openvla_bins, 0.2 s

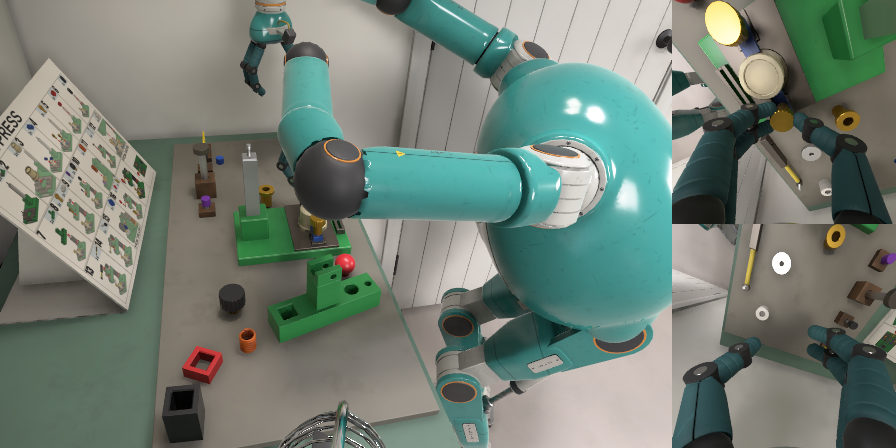R -133 -295 1022, -5 79 61, -80 34 -50, 51, tips 0 -35 145, 12 34 146, -12 34 146. L -55 -72 929, -3 79 62, -95 -21 22, 17, tips 0 18 145, 12 -16 146, -12 -18 146. Base. Camera 599, 5 -79 -61

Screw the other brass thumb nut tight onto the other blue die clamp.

128 128 128 128 128 128 104 128 128 128 128 128 128 128 128 128 128 128 128 124 194 180 5 128 128 128 128 128 128 128 128 128 128 128 128
